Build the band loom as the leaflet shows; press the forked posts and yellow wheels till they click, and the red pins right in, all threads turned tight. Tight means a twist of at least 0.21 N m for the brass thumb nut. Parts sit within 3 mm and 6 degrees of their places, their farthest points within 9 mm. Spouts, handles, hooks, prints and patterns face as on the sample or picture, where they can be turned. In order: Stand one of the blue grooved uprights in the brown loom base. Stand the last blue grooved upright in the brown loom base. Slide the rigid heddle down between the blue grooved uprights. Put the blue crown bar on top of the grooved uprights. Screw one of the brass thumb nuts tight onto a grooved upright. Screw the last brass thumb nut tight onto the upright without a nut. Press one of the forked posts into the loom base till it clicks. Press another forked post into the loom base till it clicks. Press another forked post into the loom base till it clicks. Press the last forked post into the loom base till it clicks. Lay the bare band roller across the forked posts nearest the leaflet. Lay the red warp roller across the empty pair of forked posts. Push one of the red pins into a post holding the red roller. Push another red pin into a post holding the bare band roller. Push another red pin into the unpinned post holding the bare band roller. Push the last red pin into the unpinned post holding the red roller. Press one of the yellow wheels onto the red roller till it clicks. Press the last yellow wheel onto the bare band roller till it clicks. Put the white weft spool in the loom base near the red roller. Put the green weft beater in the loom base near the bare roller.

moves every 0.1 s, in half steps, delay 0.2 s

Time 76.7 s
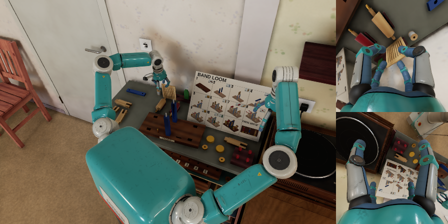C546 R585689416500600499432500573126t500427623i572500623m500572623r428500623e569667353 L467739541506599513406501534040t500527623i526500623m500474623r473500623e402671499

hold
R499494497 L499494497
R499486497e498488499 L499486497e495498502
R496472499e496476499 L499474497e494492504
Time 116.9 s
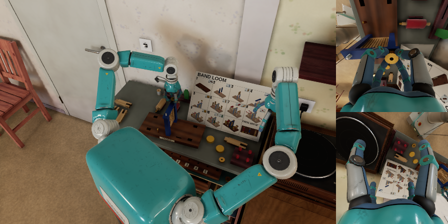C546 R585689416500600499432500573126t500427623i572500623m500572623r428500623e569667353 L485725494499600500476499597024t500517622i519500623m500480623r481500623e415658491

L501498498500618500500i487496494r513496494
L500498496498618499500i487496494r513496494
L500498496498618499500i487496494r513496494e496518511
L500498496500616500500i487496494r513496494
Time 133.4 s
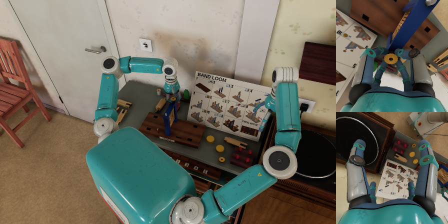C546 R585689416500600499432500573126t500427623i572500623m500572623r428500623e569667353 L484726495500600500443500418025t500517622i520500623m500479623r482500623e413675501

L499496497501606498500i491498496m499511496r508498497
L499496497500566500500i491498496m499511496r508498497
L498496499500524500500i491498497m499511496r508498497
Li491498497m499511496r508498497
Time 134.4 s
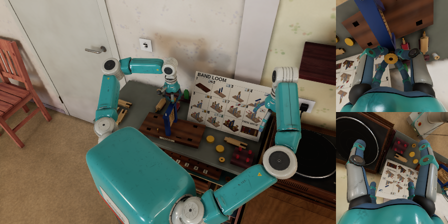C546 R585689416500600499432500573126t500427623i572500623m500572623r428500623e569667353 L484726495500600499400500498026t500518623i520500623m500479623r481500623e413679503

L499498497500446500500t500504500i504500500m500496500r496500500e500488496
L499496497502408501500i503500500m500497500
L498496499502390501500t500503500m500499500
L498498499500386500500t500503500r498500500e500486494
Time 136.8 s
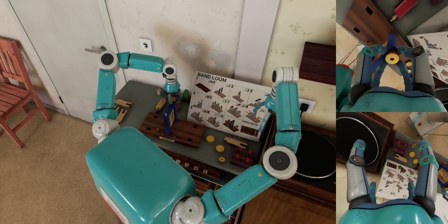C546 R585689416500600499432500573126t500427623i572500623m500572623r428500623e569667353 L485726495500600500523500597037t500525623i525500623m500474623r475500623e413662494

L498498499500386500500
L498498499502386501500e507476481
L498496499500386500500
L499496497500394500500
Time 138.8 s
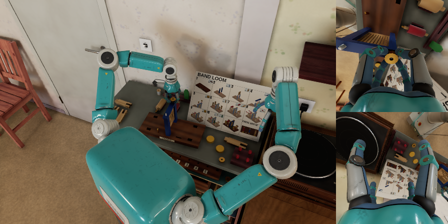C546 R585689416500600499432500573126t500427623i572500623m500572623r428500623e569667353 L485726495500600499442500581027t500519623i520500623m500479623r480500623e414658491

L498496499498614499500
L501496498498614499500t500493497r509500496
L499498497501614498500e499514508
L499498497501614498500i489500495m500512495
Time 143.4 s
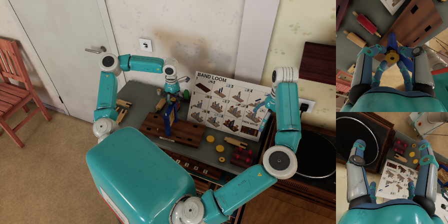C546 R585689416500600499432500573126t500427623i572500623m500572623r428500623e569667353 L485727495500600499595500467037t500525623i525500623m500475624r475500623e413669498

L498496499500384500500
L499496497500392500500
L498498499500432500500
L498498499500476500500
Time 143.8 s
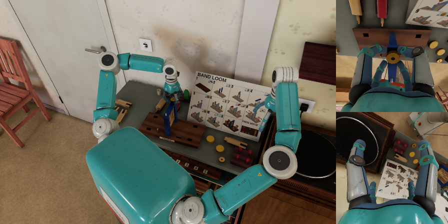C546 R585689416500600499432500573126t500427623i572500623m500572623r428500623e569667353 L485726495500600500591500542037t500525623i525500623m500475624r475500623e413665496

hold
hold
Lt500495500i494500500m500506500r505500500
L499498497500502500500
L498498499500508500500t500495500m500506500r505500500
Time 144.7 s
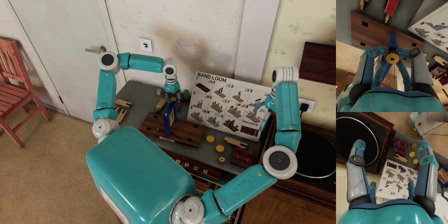C546 R585689416500600499432500573126t500427623i572500623m500572623r428500623e569667353 L485726495500600499571500570027t500520624i519500624m500480624r479500624e413665496

L499498497501610498500m500510496e499514508
L499496497501612498500m500509496
L499496497500612500500t500494498
L500496500500612500500e500512506
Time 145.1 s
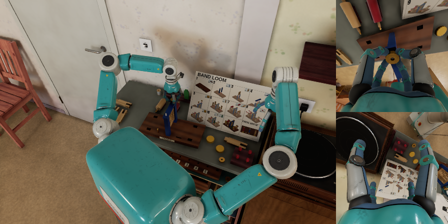C546 R585689416500600499432500573126t500427623i572500623m500572623r428500623e569667353 L485727495500600500600500503025t500520622i518500623m500481623r480500623e413667497

L498496499498612499500
L499496497498612499500
L498496499500612500500
L498496499501610498500e500510504
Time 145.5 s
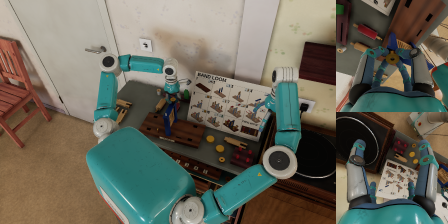C546 R585689416500600499432500573126t500427623i572500623m500572623r428500623e569667353 L485727495500600500569500428025t500520623i518500623m500481623r480500623e413670499

L499496497501604498500
L499496497500566500500
hold
hold
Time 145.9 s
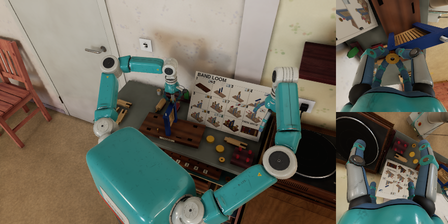C546 R585689416500600499432500573126t500427623i572500623m500572623r428500623e569667353 L485727495501600500495500400025t500520623i518500623m500481623r480500623e413674501

L498496499500500500500
hold
Lt500493497i490500496m500511496r511500496
L499496497500504500500t500490495i486500493m500515493r515500493
L499496497500510500500t500489495m500516493
L498496499500524500500
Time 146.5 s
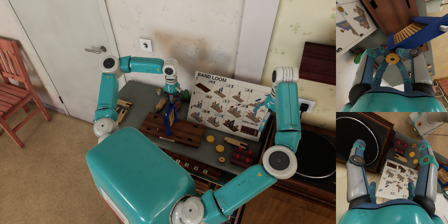C546 R585689416500600499432500573126t500427623i572500623m500572623r428500623e569667353 L485727495500600500485500401025t500520623i518500623m500481623r480500623e413674501

L498496499501538498500
L498496499501544498500
L499496497500542500500
L499496497500528500500e503496499
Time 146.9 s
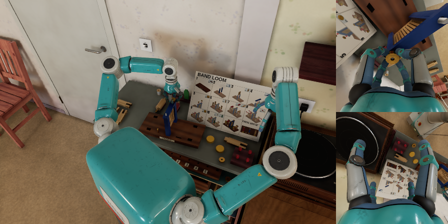C546 R585689416500600499432500573126t500427623i572500623m500572623r428500623e569667353 L485727495500600500468500405024t500519623i518500622m500482623r480500623e413675501

hold
hold
hold
L498496499500502500500
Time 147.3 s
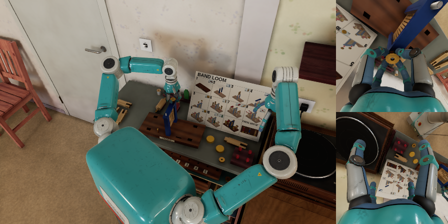C546 R585689416500600499432500573126t500427623i572500623m500572623r428500623e569667353 L485727495501600500449500414024t500519623i518500622m500482623r480500623e413675501

L498496499500508500500
L498496499500524500500
L499496497500538500500
L499496497500544500500
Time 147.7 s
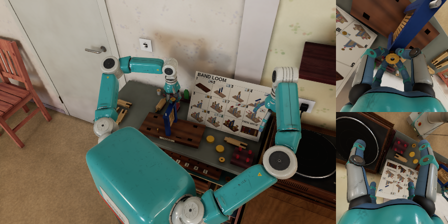C546 R585689416500600499432500573126t500427623i572500623m500572623r428500623e569667353 L485727495501600500445500417024t500519623i518500622m500482623r480500623e413675501

L499496497500544500500
L498496499500528500500
L498496499500510500500
hold
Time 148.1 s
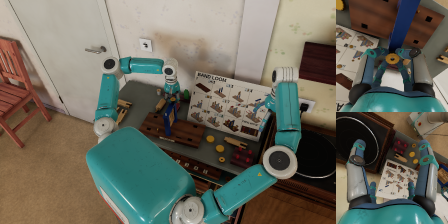C546 R585689416500600499432500573126t500427623i572500623m500572623r428500623e569667353 L485727495500600500422500438024t500519623i518500622m500482623r480500623e413676502

hold
L498496499500504500500t500489495i485501493m499516492r516501492
L498496499500510500500i485501493r517501492
L499496497500522500500i485501493m499517492r517501492
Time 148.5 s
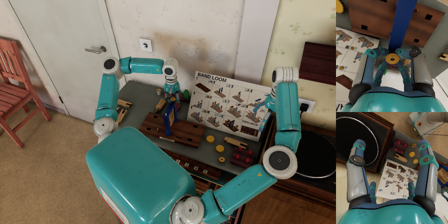C546 R585689416500600499432500573126t500427623i572500623m500572623r428500623e569667353 L485727495500600500421500439024t500519623i518500622m500482623r480500623e413677502

L499496497500536500500i485501493
L499496497500546500500
L500494500500544500500e500500500
L498496499500528500500
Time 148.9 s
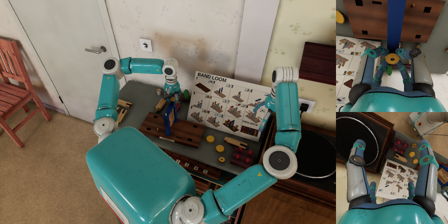C546 R585689416500600499432500573126t500427623i572500623m500572623r428500623e569667353 L484727495500600500410500457024t500519623i518500622m500482623r480500622e413678502

L499496497
Lt500487494i483501492m499519490r519501491
Lt500485493i480501490m499521488r521501489
Lt500488494i484501492m499517491r517501491
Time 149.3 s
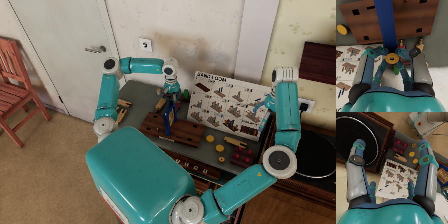C546 R585689416500600499432500573126t500427623i572500623m500572623r428500623e569667353 L485727495500600500404500473024t500519623i518500623m500482623r481500622e413678502

Lt500496499i495500498m500506498r506500498
L498494499500498500500t500501500i501500500m500499500r499500500
L498496499500492500500t500502500i502500500m500498500r498500500
L498496499500482500500t500503500i503500500m500497500r497500500
L498496499500446500500t500503500i503500500m500497500r497500500
L498496499500408500500
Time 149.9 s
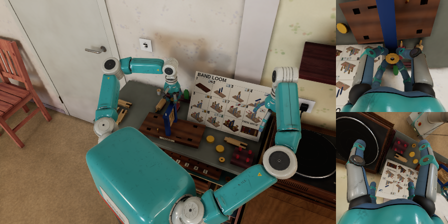C546 R585689416500600499432500573126t500427623i572500623m500572623r428500623e569667353 L485727495500600500405500468028t500521623i520500623m500480623r478500623e413678502

L498498499500392500500t500502500i503500500m500496500e499484493
L497498501500390500500i503500500m500497500r499500500
L498496499500388500500t500501500r499500500
L498498499500388500500t500501500
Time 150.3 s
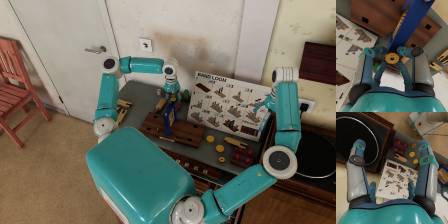C546 R585689416500600499432500573126t500427623i572500623m500572623r428500623e569667353 L485727495500600500445500417034t500524623i523500623m500476623r476500623e413676502

L498498499502388501500i501500500e499484493
L496498499502388501500
L497496497500388500500
L498496499500388500500e499484493
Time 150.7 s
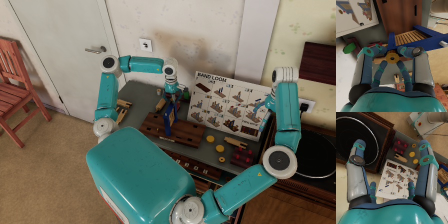C546 R585689416500600499432500573126t500427623i572500623m500572623r428500623e569667353 L484727495500600500515500401037t500525623i525500623m500475623r475500623e413673500

L498496499500388500500
L499496497500388500500
L499498497500388500500e501486492
L498498499502396501500
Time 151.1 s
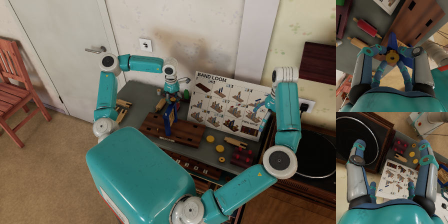C546 R585689416500600499432500573126t500427623i572500623m500572623r428500623e569667353 L484727495500600500589500455037t500525623i525500623m500475623r475500623e412670499

L498496499502436501500
L499496497500476500500
hold
hold
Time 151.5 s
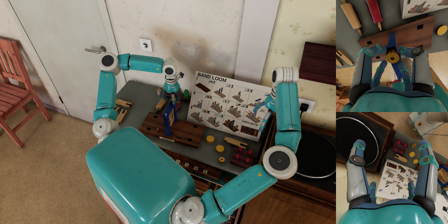C546 R585689416500600499432500573126t500427623i572500623m500572623r428500623e569667353 L484726495500600500599500513037t500525623i525500623m500475623r475500623e413667497

L498498499500504500500t500496500i496500500m500505500r504500500
L498498499500510500500t500495500i495500500m500506500r505500500
L498496499500524500500t500495500i495500500
L498496499500538500500t500495500i495500500m500506500r505500500
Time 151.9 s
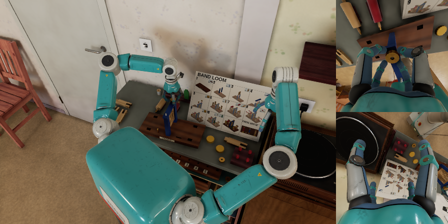C546 R585689416500600499432500573126t500427623i572500623m500572623r428500623e569667353 L484727495500600500599500512034t500523623i524500623m500476624r476500623e413667497

L498498499500546500500t500501500i495500500m500505500r505500500
L498498499501544498500t500496498i495500498m500506497r505500498e500500500
L498498499500528500500t500489495i486500493m500515492r514500493
L499496497500510500500t500482491i478500487m500523486r523500486
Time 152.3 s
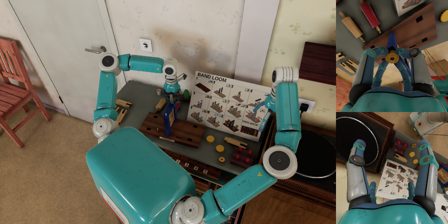C546 R585689416500600499432500573126t500427623i572500623m500572623r428500623e569667353 L484727495500600500599500484027t500521624i519500624m500481624r480500624e413669498

Lt500480490i476500486m500524486r525500485
Lt500481490
hold
hold
Li478501487
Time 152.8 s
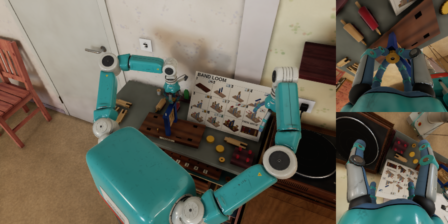C546 R585689416500600499432500573126t500427623i572500623m500572623r428500623e569667353 L484727495500600500597500476024t500520623i518500622m500483623r481500623e413668498

L499492497
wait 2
L499492497500504500500t500480489i477501486m500524486r525501485
L499492497500510500500i476501486r526501485
L499494497500524500500i476501486r526501484
L498494499500538500500i476501486r526501484
L498492499500546500500i477501486r526501484
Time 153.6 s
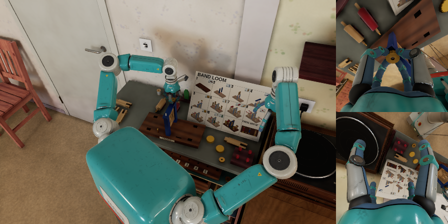C546 R585689416500600499432500573126t500427623i572500623m500572623r428500623e569667353 L484727495500600500596500470024t500520623i518500622m500483623r481500623e413668498

L499492497500544500500i477502486r526502484
L499492497500528500500i477502486r526502484
Li477502486r526502484
Li477502486r526502484
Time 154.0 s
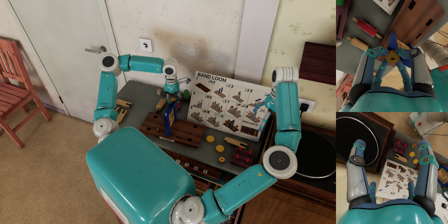C546 R585689416500600499432500573126t500427623i572500623m500572623r428500623e569667353 L484727495500600500582500443024t500520623i517500622m500483623r481500623e413670499

Li477502486m499524486r526502484
Li476502485m499524485r527502483
L497494497501504498500t500479488i476502485m499525485r527502483
L497494497501510498500i476502485m499525485r527502483
L499494497500524500500i475502485m499525485r527502483
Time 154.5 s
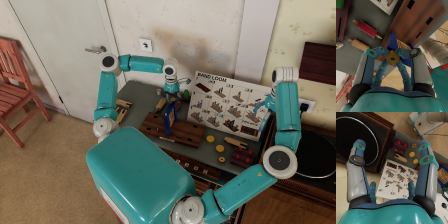C546 R585689416500600499432500573126t500427623i572500623m500572623r428500623e569667353 L484727495500600500581500442024t500520623i517500622m500483622r481500623e413670499

L499494497500538500500i475502485m499525485r527502483
L499494497500546500500i475503485m499525485r527503483
L497492497500546500500i475503485m499525485r527503483e500500500
L497492497500530500500i475503485m499525485r527503483
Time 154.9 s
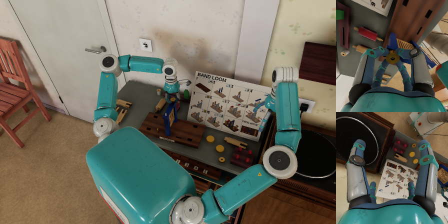C546 R585689416500600499432500573126t500427623i572500623m500572623r428500623e569667353 L484727495501600500568500426023t500520623i518500622m500483622r481500623e412671499

Li475503484m499525484r527503483
L498494499i475503484m499525484r527503483
Li475503484m499525484r527503483
Li475503484m499525484r527503483
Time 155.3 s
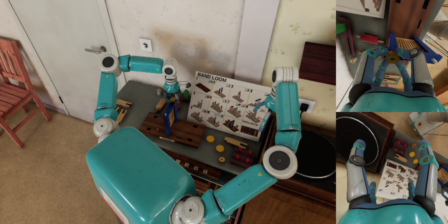C546 R585689416500600499432500573126t500427623i572500623m500572623r428500623e569667353 L484727495501600500554500416023t500519623i518500622m500483622r481500623e412671500

Lt500484492i480502489m499520489r521502488
L497492497500494500500t500494498i493501497m500507497r508501497
L497492497500488500500t500501500i501500500m500499500r499500500
L499492497500492500500t500502500i502500500m500498500r498500500
L498494499t500503500i502500500m500497500r497500500
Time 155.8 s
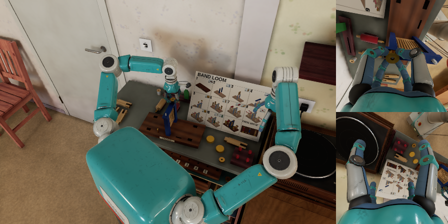C546 R585689416500600499432500573126t500427623i572500623m500572623r428500623e569667353 L484727495501600500556500417024t500520623i518500623m500482623r481500623e412671500

Lt500504499i503500499m500497499r496500499
Lt500506500i507500500m500492500r494500500
Lt500504500i506500500m500493500
hold
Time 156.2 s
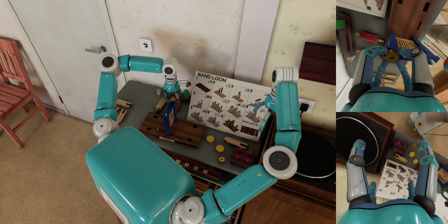C546 R585689416500600499432500573126t500427623i572500623m500572623r428500623e569667353 L484726495501600500559499419031t500523623i522500623m500479623r478500623e412671499

L498500499
hold
L498500499r499500500
hold
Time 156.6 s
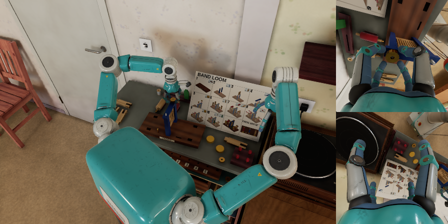C546 R585689416500600499432500573126t500427623i572500623m500572623r428500623e569667353 L484726495500600500559500419041t500527623i527500623m500473623r473500623e412671500

hold
hold
R487518501500488500500t500508500i492500500m500492500r508500500e503500488 L499486497
R474542507500472500500t500512500i488500500m500488500r512500500e504498478 L499474497
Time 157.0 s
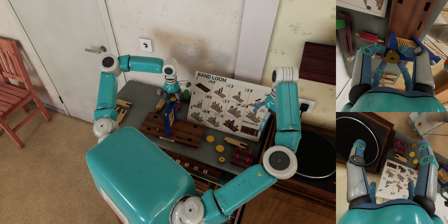C546 R585689416500600499432500573126t500427623i572500623m500572623r428500623e569667353 L484727495500600500559500419042t500527623i527500623m500472623r473500623e412671500

R462564509500460500500t500511500i489500500m500489500r511500500e511506478 L499468497
R452580511500452500500t500509499i490500499m500490499r510500499e518522481 L499470497
R449594514500444500500t500506500i490500500m500490500r510500500e522536489 L498482499
R447600515502440501500t500505500i489500500m500489500r511500500e522544498
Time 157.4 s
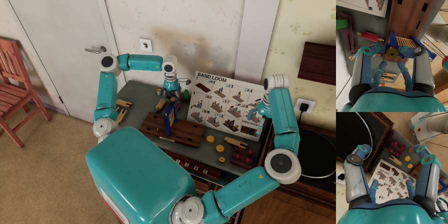C546 R578700417500600499417500556108t500439623i561500624m500561624r439500624e570668349 L484722495501600500559499419042t500527623i527500623m500472623r472500623e412670499

R445602515500440500500t500505500i488500500m500488500r512500500e519546506
R443600514500438500500t500506500i489500500m500489500r511500500e514542512
R442600516500438500500t500508500i489500500m500489500r511500500e514550519
R442600516503440499500t500508500i488500500m500488500r512500500e515562523
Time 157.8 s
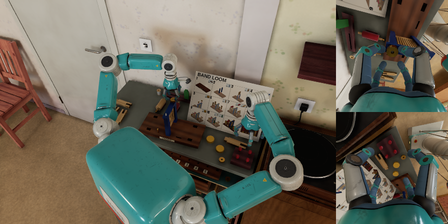C546 R567723421500600499401500514088t500446623i548500623m500548623r452500623e575676349 L484721495500600500559499419042t500527623i527500623m500472623r472500623e412669499

R444600516503440499500t500509500i488500500m500488500r512500500e508556529
R445600515500440500500t500508500i489500500m500489500r511500500
R447594513500442500500t500511500i494500500m500494500r506500500
R452588513500448500500t500512500i496500500m500496500r504500500
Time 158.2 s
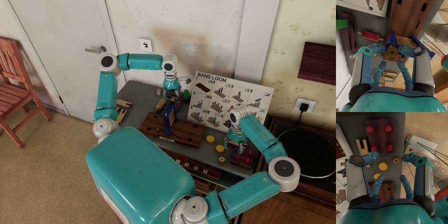C546 R554745424500600500405500468066t500456623i535500624m500535624r465500624e577688354 L484721495500600500559500419042t500527623i527500623m500472623r472500623e412669499

R461572510500458500500t500504499i493500498m500493498r507500498
R469552507500468500500t500516495i475500490m500475490r525500490
R481526503502482501500t500503499i496500499m500496499r504500499
Rt500515495i484500493m500484493r516500493
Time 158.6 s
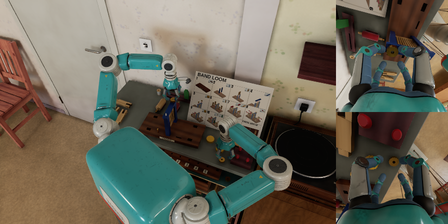C546 R545764427500600500423500436047t500467623i527500623m500527623r473500623e576699362 L484721495500600500559499419042t500527623i527500623m500472623r472500623e412669499

Rt500496502i513500504m500513504r487500504
hold
Ri514500505
Rm500507502r493500502
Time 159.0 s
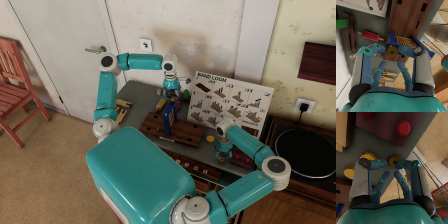C546 R543766427499600500427500432030t500475621i519500620m500519620r481500620e576701363 L484721495500600500559499419042t500527623i527500623m500472623r472500623e412669499

R498494499
R499494497
Ri501500500
hold
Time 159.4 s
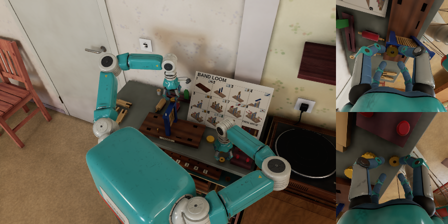C546 R543766427499600500426500432045t500470623i529500623m500529623r471500623e576701363 L484721495500600500559499419042t500527623i527500623m500472623r472500623e412669499

hold
R500502496
R499510491
R499522491499500497500
R499528491
